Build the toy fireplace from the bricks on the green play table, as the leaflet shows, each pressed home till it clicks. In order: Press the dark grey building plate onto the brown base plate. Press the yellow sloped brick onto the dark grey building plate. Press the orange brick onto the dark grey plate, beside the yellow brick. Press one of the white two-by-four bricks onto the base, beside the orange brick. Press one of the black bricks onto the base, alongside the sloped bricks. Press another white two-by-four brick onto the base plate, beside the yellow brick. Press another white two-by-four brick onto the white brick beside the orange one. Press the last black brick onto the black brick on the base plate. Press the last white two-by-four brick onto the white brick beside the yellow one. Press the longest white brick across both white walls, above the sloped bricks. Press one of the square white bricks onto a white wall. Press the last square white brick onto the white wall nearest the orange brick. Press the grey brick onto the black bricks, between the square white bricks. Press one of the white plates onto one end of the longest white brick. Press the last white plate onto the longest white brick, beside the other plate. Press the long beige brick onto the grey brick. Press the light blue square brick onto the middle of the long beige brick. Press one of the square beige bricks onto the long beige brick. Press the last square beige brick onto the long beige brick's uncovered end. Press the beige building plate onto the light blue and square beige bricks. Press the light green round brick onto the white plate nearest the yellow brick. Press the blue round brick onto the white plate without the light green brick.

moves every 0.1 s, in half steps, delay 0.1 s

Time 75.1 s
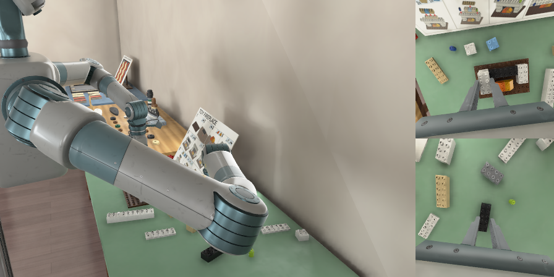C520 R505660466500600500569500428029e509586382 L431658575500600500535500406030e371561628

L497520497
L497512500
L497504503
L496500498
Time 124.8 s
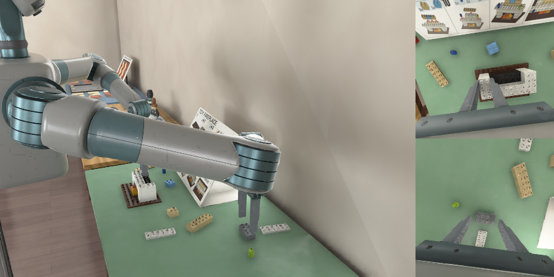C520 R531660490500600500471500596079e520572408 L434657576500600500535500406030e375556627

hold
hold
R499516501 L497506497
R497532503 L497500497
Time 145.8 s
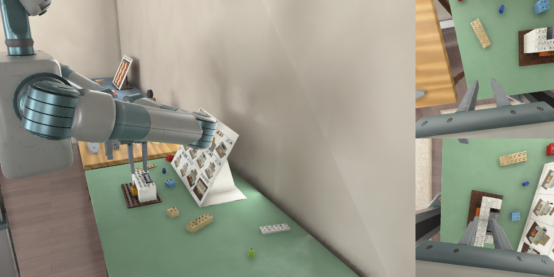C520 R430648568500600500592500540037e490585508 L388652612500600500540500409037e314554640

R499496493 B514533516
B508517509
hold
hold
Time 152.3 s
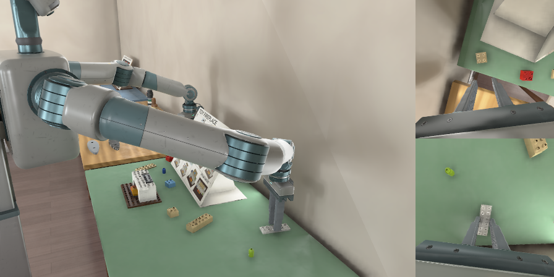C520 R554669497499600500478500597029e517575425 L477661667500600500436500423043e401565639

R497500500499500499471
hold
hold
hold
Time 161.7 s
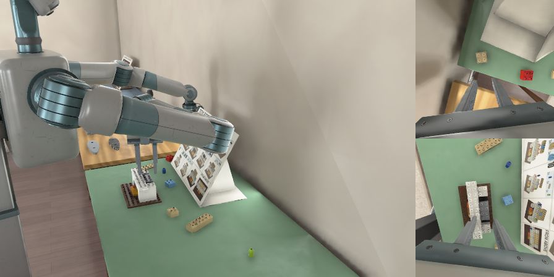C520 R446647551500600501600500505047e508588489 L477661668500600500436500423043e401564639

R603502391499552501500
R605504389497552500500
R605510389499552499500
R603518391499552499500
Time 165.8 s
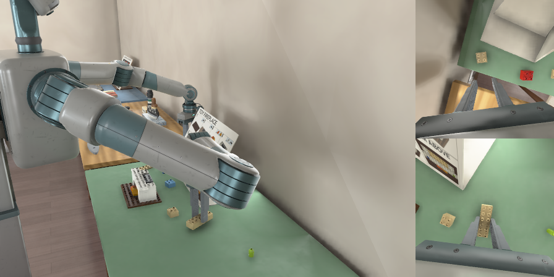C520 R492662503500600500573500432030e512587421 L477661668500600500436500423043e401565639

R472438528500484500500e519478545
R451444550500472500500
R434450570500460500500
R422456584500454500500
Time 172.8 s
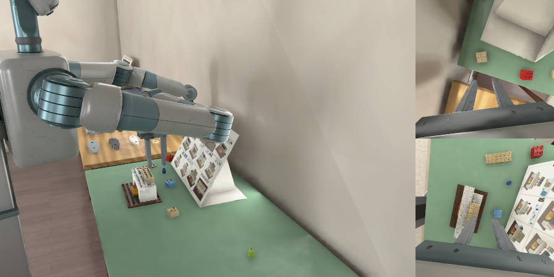C520 R453645570500600500586500551047e504580502 L477661668500600500436500423043e401564639

R555578534501480499500
R530578519501488499500
R514562506
R504544502
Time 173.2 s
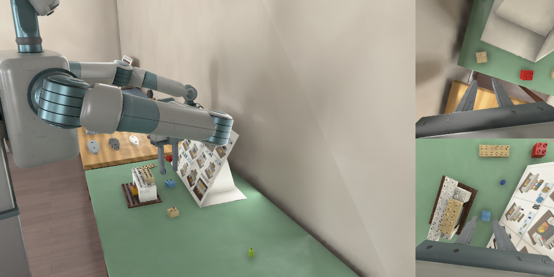C520 R460657574500600499581501559047e503585502 L477661668500600500436500423043e401564639

R501524499
hold
hold
hold
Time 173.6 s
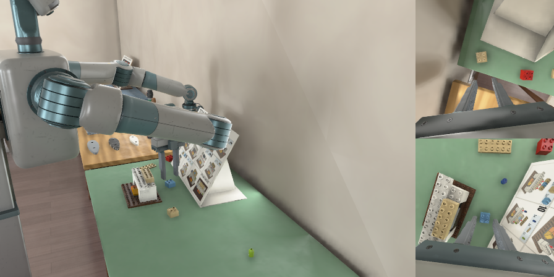C520 R460660575500600500581500559047e502586501 L477661668500600500436500423043e401564639

hold
R499518499501498501500
R499538499501496501500
R499548499
R499542499
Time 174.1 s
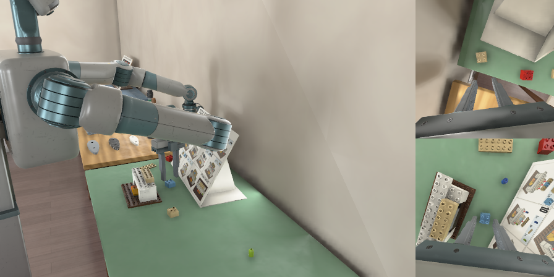C520 R460664574500600500580500560047e502589501 L477661668500600500436500423043e401564639

R499526499
R500514497
hold
R500502497501500499460
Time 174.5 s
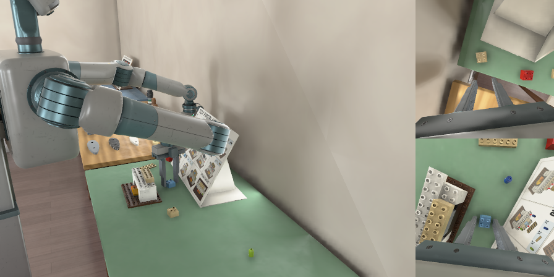C520 R460669575500600500580500560047e501591500 L477661668500600500436500423043e401564639

R500500497500500500460
R499498499500500500460
R499498499500500500490
R499496499500500500490
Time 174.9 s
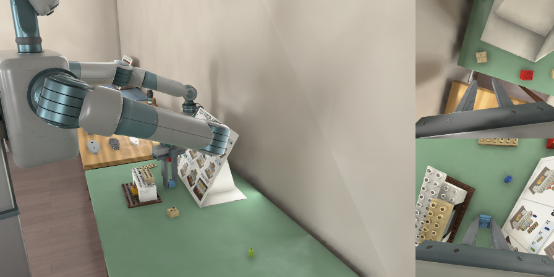C520 R460669575500600500580500560030e501591500 L477661668500600500436500423043e401564639

R500488497500500500490
R500476497
R500460497
R500446497
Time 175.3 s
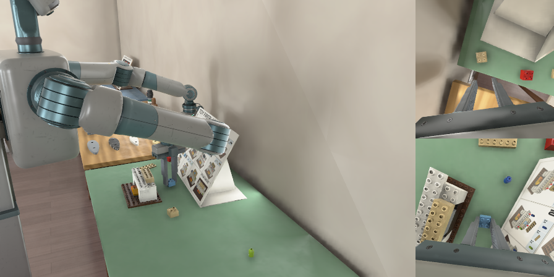C520 R460666575500600500580500560030e501589501 L477661668500600500436500423043e401564639

R497434497
R496422496
R489408491500504500500
R482396486500506500500
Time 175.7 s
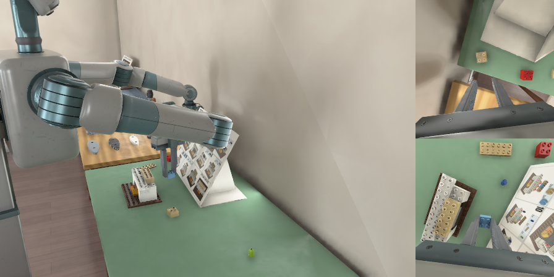C520 R460655574500600500580500560030e504583501 L477661668500600500436500423043e401564639

R460404471500516500500
R437424454499526499500
R415446439497534500500
R408462434499536501500
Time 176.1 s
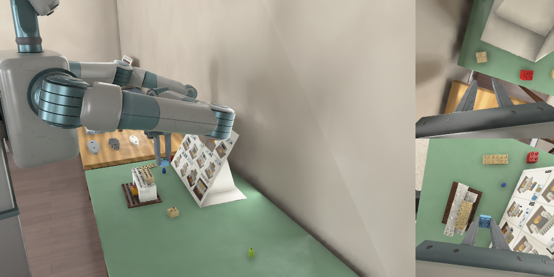C520 R452642569500600501587499550030e504578503 L477661668500600500436500423043e401564639

R419482443499532501500
R439502456500524500500
R463516471
R481522485500508500500
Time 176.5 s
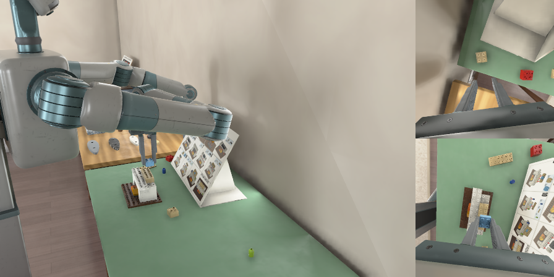C520 R441640562500600500593499537030e502581504 L477661668500600500436500423043e401564639

R493520493
R497518497
R499512496
R499508496
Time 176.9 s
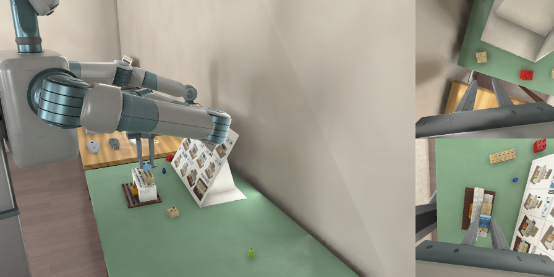C520 R440644561500600500594500535030e502583504 L477661668500600500436500423043e401564639

R500504497
hold
hold
hold
R500504497
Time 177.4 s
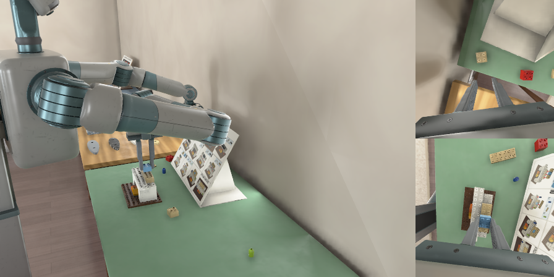C520 R440644561500600500594500535030e502584504 L477661668500600500436500423043e401564639

R500510497
R500516497
R500516497
R500510500
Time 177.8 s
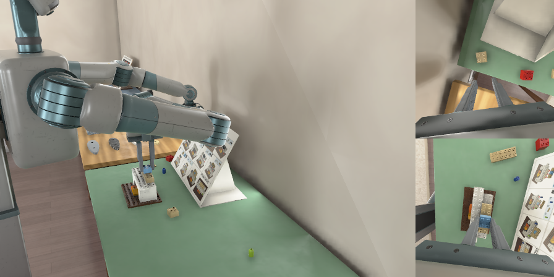C520 R440647561500600500594500535030e502585503 L477661668500600500436500423043e401564639

R499504501
R497500497
R497498494
R502498493
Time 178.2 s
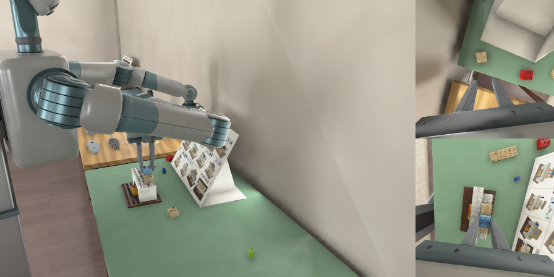C520 R440647561500600500594500535030e501585503 L477661668500600500436500423043e401564639

R504500496
R503500500
R498500504
R497504503
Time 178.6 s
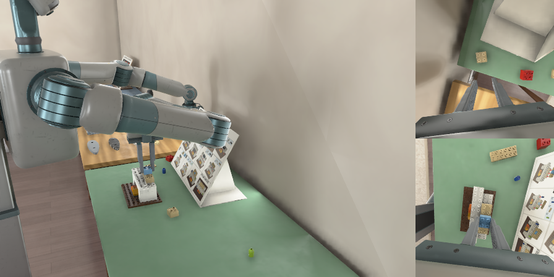C520 R440647561500600500594500535030e502585503 L477661668500600500436500423043e401564639

R499510499
R499514496
R499516496
R499514496
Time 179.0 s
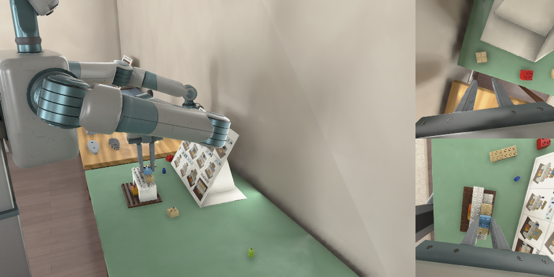C520 R440648561500600501594500535030e501586503 L477661668500600500436500423043e401565639

R499512496
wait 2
R499506496 L519500480492500491500
R499500496 L540502461483502481500
L558504448475502472500
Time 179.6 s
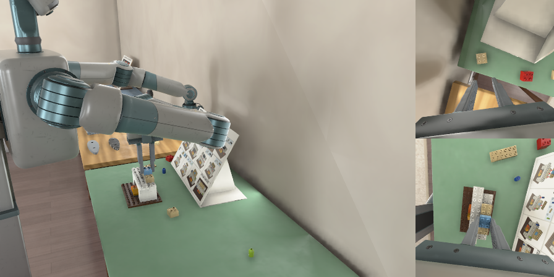C520 R440648561500600501594500535030e501586503 L479661666504600496436500424043e401566639

L562504444475502469500
L549516456481502476500
L531530469
L518538481
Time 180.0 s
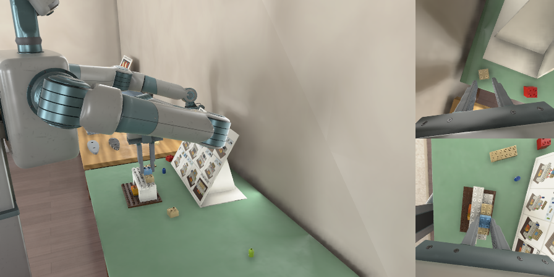C520 R440648561500600501594500535030e501586503 L488664659517597485435499424043e401571638

L509538486
L505524490
L502512493
hold
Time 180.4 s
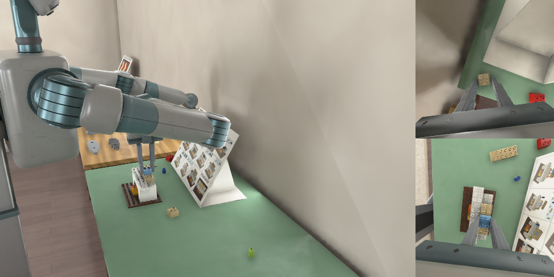C520 R440648561500600501594500535030e501586503 L489669657518597484434500424043e402575636

R499500496500500500510 L499500496500500500460
R499500496499500501507 L499498496500500500460
R500498497 L497498497500500500462
hold
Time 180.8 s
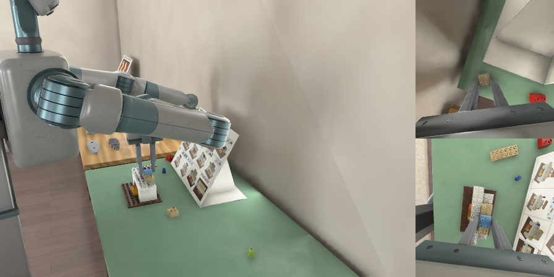C520 R440648561500600500594500535037e501586503 L489669657518597484434499424031e403575636

R500496497 L497496497
R500486497 L497488497
R499474499 L500476497
R499464499 L500458497e498474504
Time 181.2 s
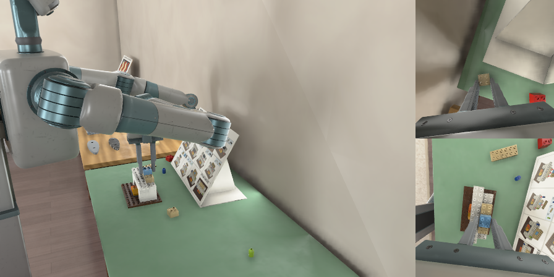C520 R440647561500600500594500535037e502585503 L489668657518597484434499424030e402575636

R500460494 L494446497e492466512
R512458478501498499500 L475442493e470460527
R528460456500496500500 L451448488e441460539
R549470426500494500500 L414464483e404464552
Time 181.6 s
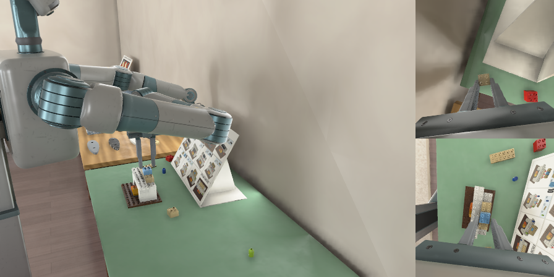C520 R442640559500600500593500536037e504581502 L486660657518597485435500424030e397568641

R566484400500490500510 L384478476e377470557
R578496381500488500500 L363490467e361478555
R582504372500488500500 L355494459e359480547
R580518374500488500500 L358498445e361480537
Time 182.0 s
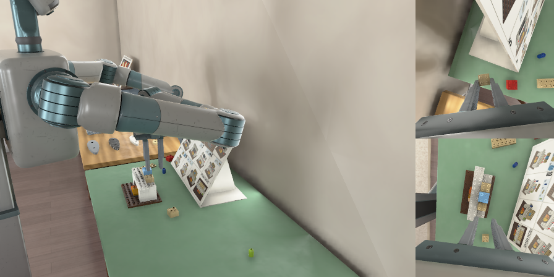C520 R453639542500600501591500541037e513579482 L467658653518597485435501424030e375563651

R577534379499490499500 L366498427e378482526
R569564392497490500500 L387500402e397486517
R560586408497492500500 L410498382e430490509
R543594431 L430500366e456494505
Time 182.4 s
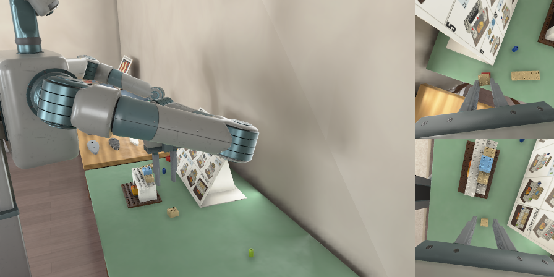C520 R464647525500600500589500546047e517582458 L448658640518597485435501424030e357560654

R529584455500496500500 L446500357
R516564472 L455506355
R506544486 L460514361
L470532395
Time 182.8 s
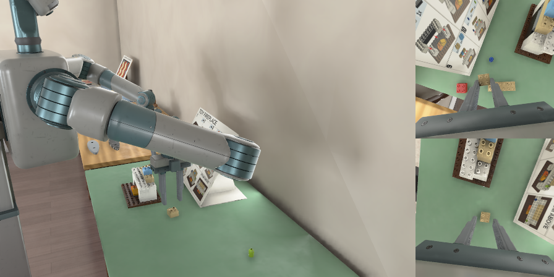C520 R468659519499600500588500548047e516587449 L440659618518597485435500424030e354560655

L484548434
R500502500 L493550468
L496544487
L497530494
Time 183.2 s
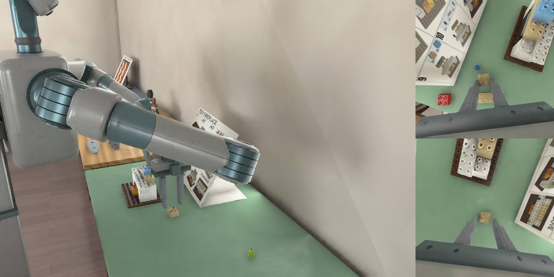C520 R468660519500600500588500548047e516588449 L438666610517597484434499425030e357565654

L497520497501500499513e507506499
hold
hold
hold
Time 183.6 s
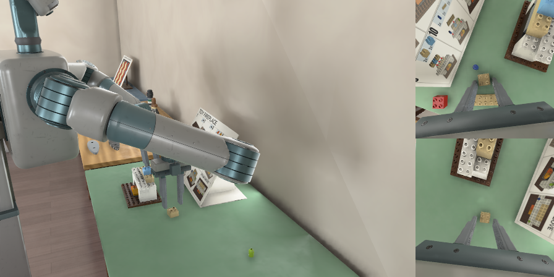C520 R468660519500600500588500548047e516588449 L438669610518597484434500424043e357566654

L501496499
L499484501
L494470503
L491458505
L490454504501500501500
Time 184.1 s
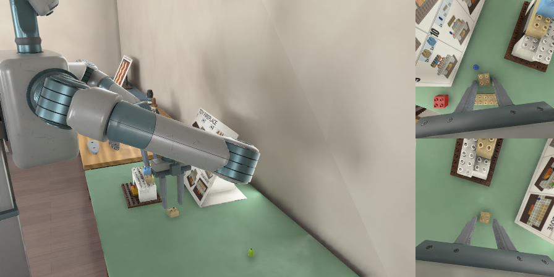C520 R468660519500600500588500548047e516588449 L438667611518597484434500425043e356564654

L494464500508500512500
L502476496516500521500
L507486493523500528500
L507490493527500530500
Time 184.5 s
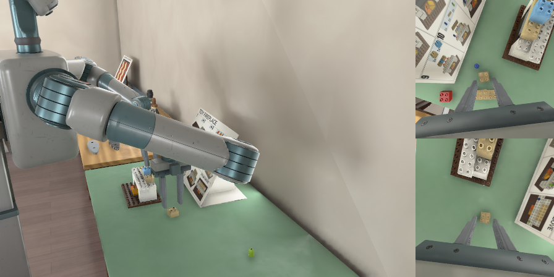C520 R468660519500600500588500548047e516588449 L437661611512599489434500425043e362561654

L506490495521500524500
hold
hold
hold
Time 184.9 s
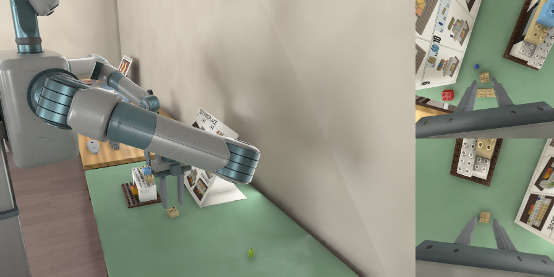C520 R468660519500600500588500548047e516588449 L438660610500600499434500424043e372559652

hold
hold
hold
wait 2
L500500497
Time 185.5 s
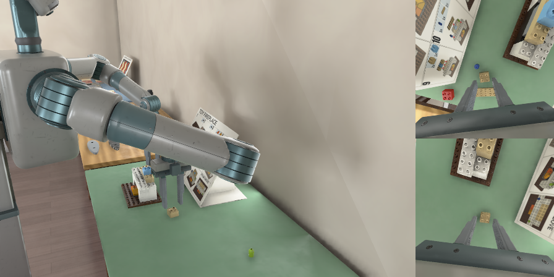C520 R468660519500600500588500548047e516588449 L438660610500600500434500424043e372559652

hold
hold
L499498499
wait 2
L503504494500500500504
L508510490
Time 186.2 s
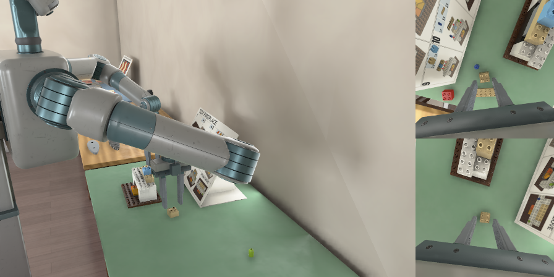C520 R468660519500600500588500548047e516588449 L438660610500600500434500424046e373559652

L508524490
L505532493e514516495
L500538497e512520495
L497536497e512518495
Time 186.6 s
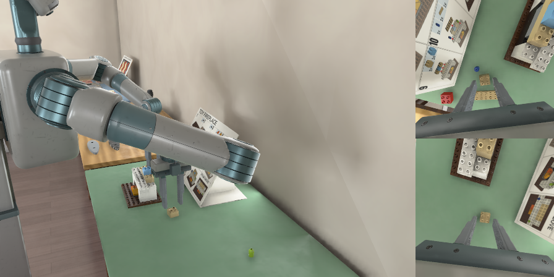C520 R468660519500600500588500548047e516588449 L440664609500600500435499424047e375562651

L497526497
hold
hold
L499500499501500499460
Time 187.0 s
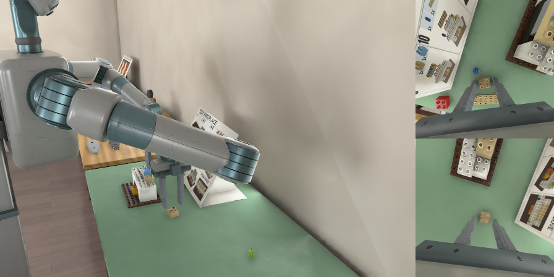C520 R468660519500600500588500548047e516588449 L439669609500600500434500424047e376564650

L499498499501500499460
L499498499500500500460
L500498500500500500490
L500496500500500500490
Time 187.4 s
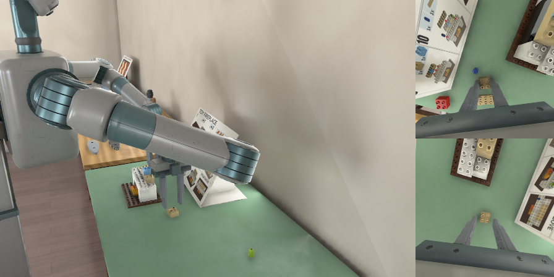C520 R468660519500600500588500548047e516588449 L439669609500600500434500424030e376564650

L499488499500500500490
L499478499
L499462499
L499446499
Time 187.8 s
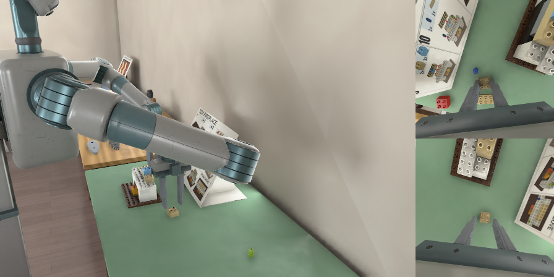C520 R468660519500600500588500548047e516588449 L440667609500600500434500424030e375562651

L499430493500502500500
L497418484500506500500
L497400470500510500500e504444502
Re499500501 L497386455500516500500e511434498
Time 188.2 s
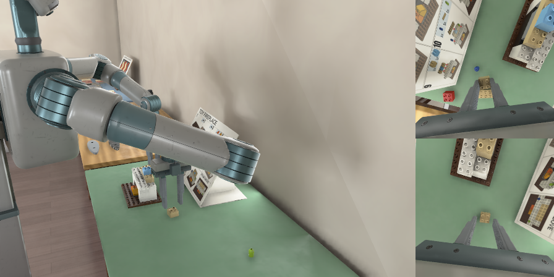C520 R468660519500600500588500548047e516588449 L439656608500600500433500426030e374556652

L495388435500522500500
L493402415500530503500
L493428393500538503500
L492452378500544503500
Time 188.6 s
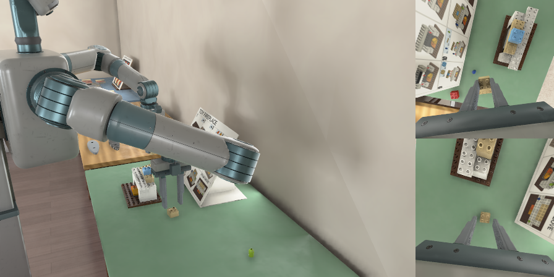C520 R468660519500600500588500548047e516588449 L439639597500600500424500435030e379546650

L491468368499548501500
L491478368500548500500e600488458
L492494389499540499500e587494459
L493512418500528500500e570508467
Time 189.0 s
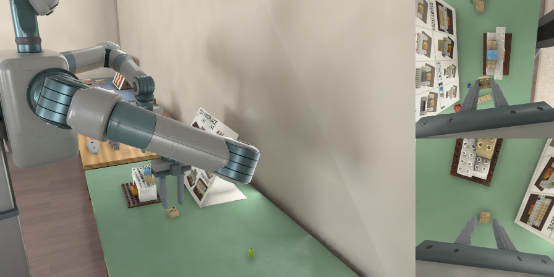C520 R468660519500600500588500548047e516588449 L438634577500600501410500456030e394544644

L494522452499516501500
L494526476
L498522491
L497518497
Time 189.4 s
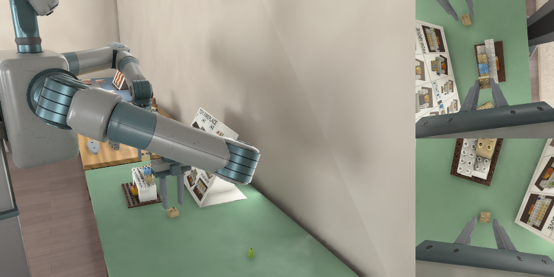C520 R468660519500600500588500548047e516588449 L437637569499600500407500464030e400547641

L499512499
L499508499
hold
hold
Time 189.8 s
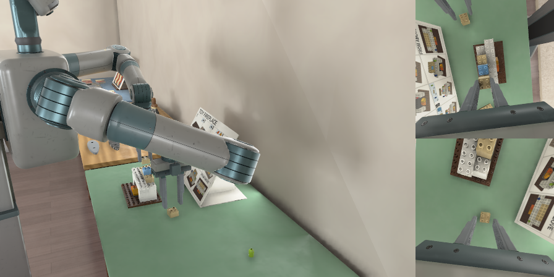C520 R468660519500600500588500548047e516588449 L437640569499600500406499465030e400548641

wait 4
L497500500
hold
hold
L496506501
L494516503
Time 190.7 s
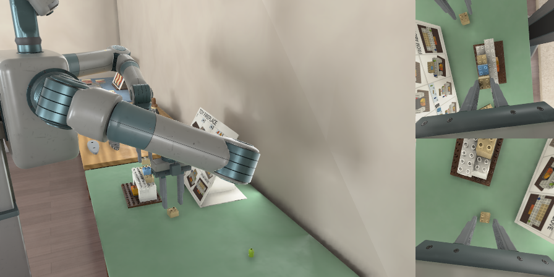C520 R468660519500600500588500548047e516588449 L437640569500600500406500465030e400549641

L496528501
L497536500
L499534499500500497500
L499526499
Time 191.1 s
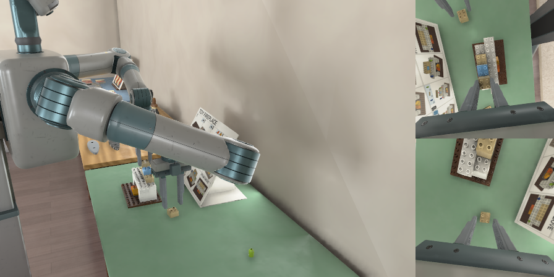C520 R468660519500600500588500548047e516588449 L437645570499600500406499465030e400553641

hold
L497504500
L496500498
L495500494
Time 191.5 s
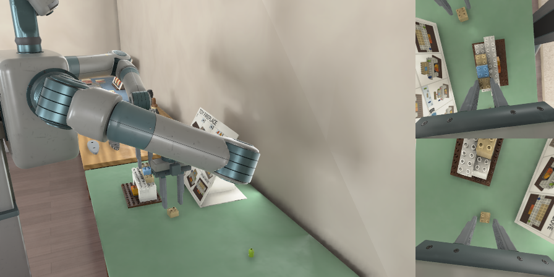C520 R468660519500600500588500548047e516588449 L437647570501600500406501465030e399554641

L500502494
L504502496
L503502500
L500502506
